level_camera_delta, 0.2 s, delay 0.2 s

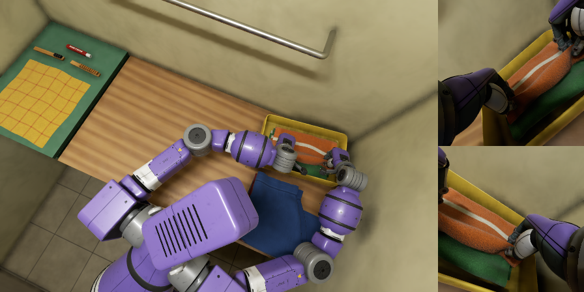R 492 916 261, 2 100 5, 36 -5 93, 3, tips 15 38 125, 21 56 126, 3 56 125, -12 49 122. L 312 914 308, 2 100 5, -42 5 -91, 3, tips 15 -38 124, 21 -56 126, 4 -57 125, -12 -51 122. Base. Camera 987, 5 94 33, 100 -5 0

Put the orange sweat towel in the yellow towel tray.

R497513488495500502497t505538479i498477489m502487494r500499500 L496513487496500502497t506462479i498522490m501512494r500500500 B500500500
